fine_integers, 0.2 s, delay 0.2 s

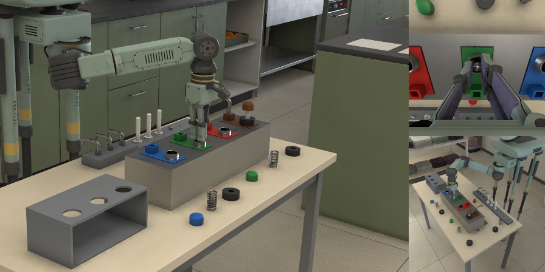R 735 -16 152, 0 0 -100, 0 -100 0, 13. Base. Camera 1713 -1509 753, -51 80 -32, 83 56 5
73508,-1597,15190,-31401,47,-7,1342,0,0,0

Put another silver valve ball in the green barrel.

73425,-1473,15161,-31380,46,-3,2560,-2,1,0
